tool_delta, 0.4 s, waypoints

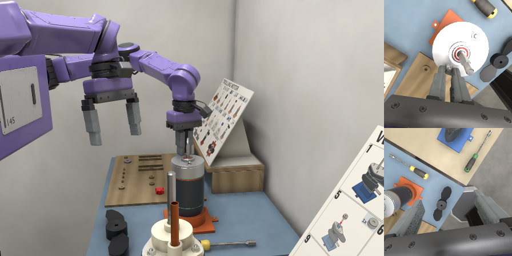R -163 200 686, 13 98 -12, -66 0 -75, 94. L -22 321 931, 0 100 0, -83 0 -55, 14. Base. Camera 535, 0 26 97, 100 0 0

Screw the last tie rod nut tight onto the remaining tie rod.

R500500500 L501504500500500450494 B500500500
